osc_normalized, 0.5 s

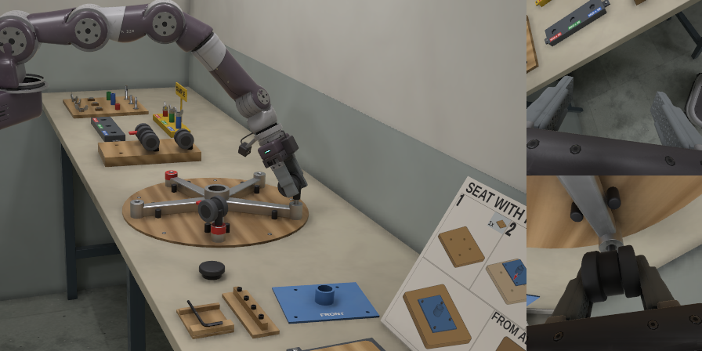R 333 -755 942, 0 -53 -85, 100 0 0, 51. L 438 246 1071, 46 -50 -73, -88 -22 -41, 94. Base. Camera -1292 -1335 1549, 88 36 -32, 39 -92 4

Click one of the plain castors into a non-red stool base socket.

[-0.001, -0.001, -0.077, 0.000, 0.000, 0.000, 0.13, 0.000, 0.000, 0.000, 0.000, 0.000, 0.000, -1.00, 0.000, 0.000, 0.000]
